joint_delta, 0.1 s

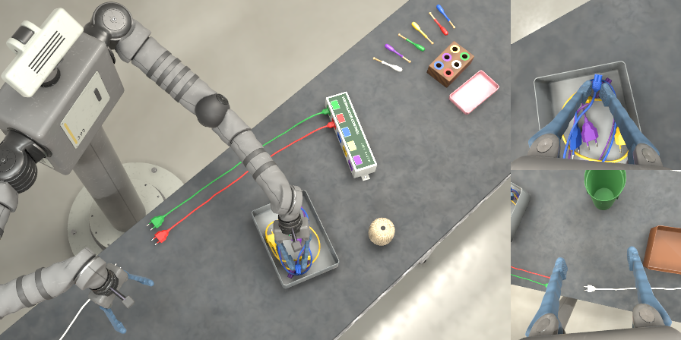R joints 91 81 -80 127 115 -103 78, 461 -380 244, 34 0 -94, 0 -100 0, 124. L joints 65 -3 -48 34 72 -71 -16, 771 -33 42, 35 -38 -86, -85 -52 -12, 16. Camera 974 -544 2145, -20 32 -93, 88 47 -3

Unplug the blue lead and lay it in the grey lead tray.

L499497506497509495501492
